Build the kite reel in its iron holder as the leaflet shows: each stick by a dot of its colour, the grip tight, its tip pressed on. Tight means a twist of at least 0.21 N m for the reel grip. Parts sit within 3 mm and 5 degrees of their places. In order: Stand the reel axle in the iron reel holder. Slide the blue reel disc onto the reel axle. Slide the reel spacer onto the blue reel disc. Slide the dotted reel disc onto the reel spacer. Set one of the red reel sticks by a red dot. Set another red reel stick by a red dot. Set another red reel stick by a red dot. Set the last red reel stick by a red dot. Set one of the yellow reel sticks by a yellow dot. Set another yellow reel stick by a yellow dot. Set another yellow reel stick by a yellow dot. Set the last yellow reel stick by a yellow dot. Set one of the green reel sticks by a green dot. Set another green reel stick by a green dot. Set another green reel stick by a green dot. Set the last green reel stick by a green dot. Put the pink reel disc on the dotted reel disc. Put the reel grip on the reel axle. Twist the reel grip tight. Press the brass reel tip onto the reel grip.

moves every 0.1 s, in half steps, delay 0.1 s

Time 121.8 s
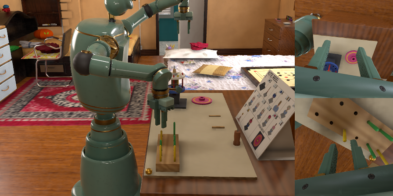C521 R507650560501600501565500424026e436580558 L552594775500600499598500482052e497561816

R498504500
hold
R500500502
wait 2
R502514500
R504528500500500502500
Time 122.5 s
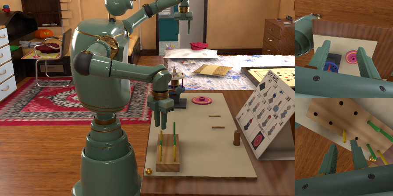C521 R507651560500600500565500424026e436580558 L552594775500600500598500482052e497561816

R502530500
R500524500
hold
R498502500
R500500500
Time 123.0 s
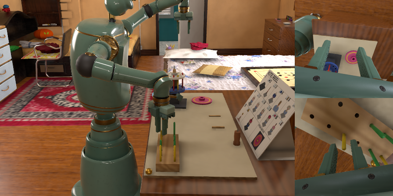C521 R507657560499600500565501424026e438582558 L552594775500600500598500482052e497561816

R500500500500498500473
hold
hold
hold
R500486500
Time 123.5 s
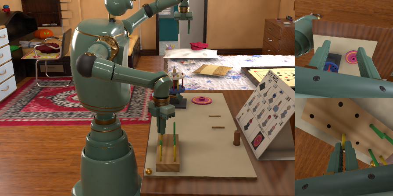C521 R508657560499600500566501425007e438582558 L552594775500600500598500482052e497561816

R500464500
R500442500
R500422500
R502412508500500500500
R510408524500498500500
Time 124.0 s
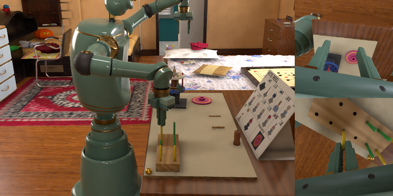C521 R508646560500600500566500425006e436580558 L552594775500600500598500482052e497561816

R520422548500494500500
R533450576500492502500
R541472594500490502500
R545482600502488500500
R545482598502488500500e590536507
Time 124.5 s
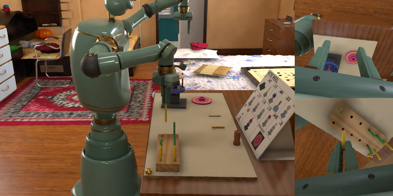C521 R514629575500600500570500429006e445584557 L552594775500600500598500482052e497561816

R543482600500488500500e596530515
R543480602500488500500
R539484602502488500500
R535484600502488500500
R529482602502488500500e584484535
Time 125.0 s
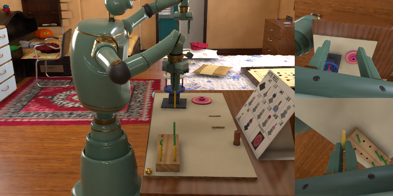C521 R526624602500600500578500437006e470591562 L552594775500600500598500482052e497561816

R523480604500488500500e580472539
R517480606500488500500e576470543
R509480608502488500500
R505480608502488500500
R499480608502488500500
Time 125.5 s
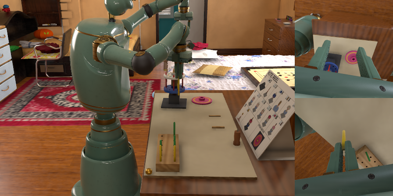C521 R531619631499600499584500446006e492585574 L552594775500600500598500482052e497561816

R491482606502488500500
R485482608502488500500e559484567
R481480606502490500500e555484574
R479480604502490500500
R475482606502488500500
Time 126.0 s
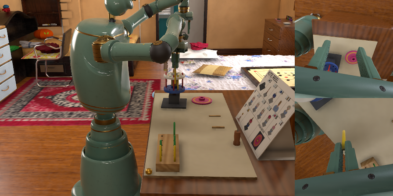C521 R529614659499600499590500456006e509578593 L552594775500600500598500482052e497561816

R475482604504488500500
R475482602504488500500e531484586
R477486592502490500500e525488582
R483492572502492500500e517496566
R490500546
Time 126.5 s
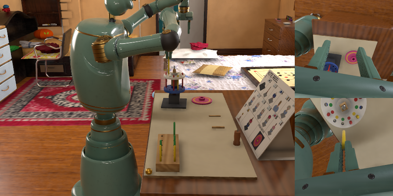C521 R522609687499600499594501465006e519572617 L552594775500600500598500482052e497561816

R494508520502498500500
R498512504
hold
R500502500
hold
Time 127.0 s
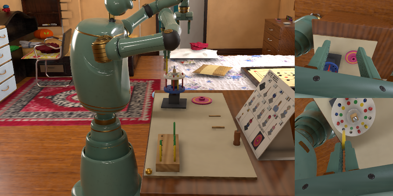C521 R521611693499600500595501467006e520573622 L552594775500600500598500482052e497561816

R498500500
hold
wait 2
R498508500500500498500
R498518500
R498520500
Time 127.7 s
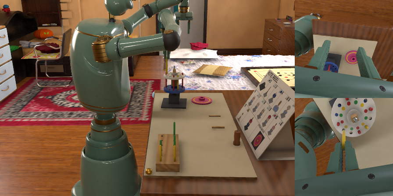C521 R521613693500600500594500467006e520574622 L552594775500600499598500482052e497561816

R498516500
R498518500
R498524500
R500538500e504540502
R500554500
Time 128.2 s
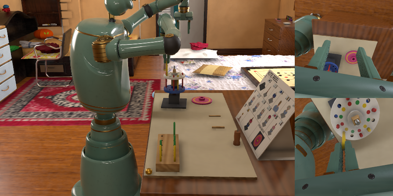C521 R521619693500600500594500467006e521578622 L552594775500600499598500482052e497561816

R500562500
R498558500
R498546500
R498528498500500498500
R498520498
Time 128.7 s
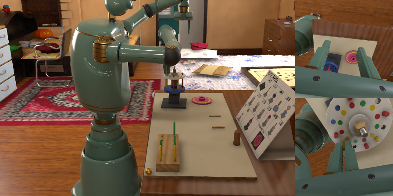C521 R521633693500600500595500467006e521591622 L552594775500600499598500482052e497561816

R498518500
R500510500
hold
hold
hold
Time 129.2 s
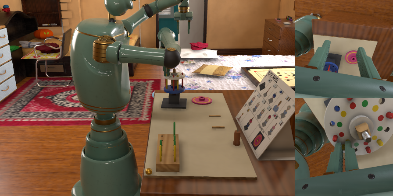C521 R521636693500600500595500467006e521594622 L552594775500600499598500482052e497561816

R500500500500500500514
R500500500500500500509
hold
hold
R498488500e500496502
R498464500e502476502
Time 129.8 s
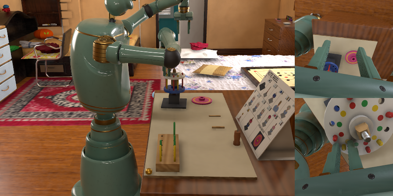C521 R521636693500600500595500467015e521594622 L552594775500600499598500482052e497561816

R504460478500502500500e498468482
R511476442500508500500e488482444
R519494412500512500500e477500416
R523506396500514500500e467510406
R523512394498514500500e459514406
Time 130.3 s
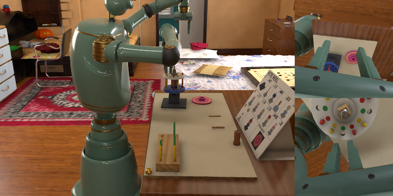C521 R523630682501600500593500463015e518590611 L552594775500600499598500482052e497561816

R523512394498514500500e453516410
R521512396500514500500e447516416
R519512394500514500500e443514422
R515512392498514500500e439512427
R511512394498514500500e435510433
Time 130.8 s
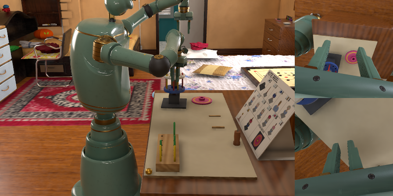C521 R530633654501600501587500451015e505594587 L552594775500600499598500482052e497561816

R507512394498514500500e431508439
R503512392498516500500e427508443
R501512390500516500503
R497512392500514500500
R493512394498514500500
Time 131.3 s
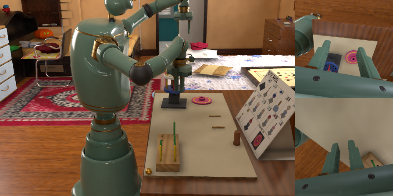C521 R532636625500600501579500439018e486597570 L552594775500600499598500482052e497561816

R487512394498514500500
R485510392498516500503
R483510392500516500500
R485512394500514500500
R485512396498514500500
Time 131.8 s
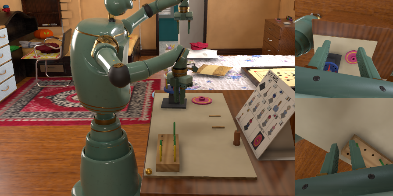C521 R529640596500600500570500429021e466594561 L552594775500600499598500482052e497561816

R483510396498514500503
R483510394500514500500
R483510392500516500500
R483512394498516500500
R483512394498514500500
